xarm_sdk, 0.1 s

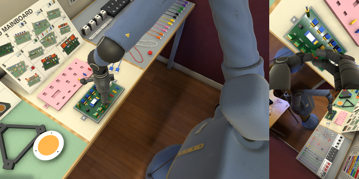R 595 30 797, 4 -2 -100, 71 -70 4, 1, tips 0 -14 159, 15 13 161, -15 5 158. Base. Camera 233 352 1618, 27 -44 -85, -83 -56 3
arm.set_servo_cartesian([594.9, 30.3, 797.1, 177.9, -0.7, 45.4])
arm.set_gripper_position(5)
arm.move_thumb(0.0, -14.0, 159.0)
arm.move_index(15.2, 13.4, 161.0)
arm.move_middle(-15.2, 5.3, 157.9)
base.move(0.0, 0.0, 0.0)

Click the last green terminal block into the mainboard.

arm.set_servo_cartesian([577.0, 26.2, 789.7, 178.3, -0.5, 61.7])
arm.set_gripper_position(0)
arm.move_thumb(0.0, -8.8, 155.7)
arm.move_index(15.2, 5.4, 157.0)
arm.move_middle(-15.2, 5.7, 157.7)
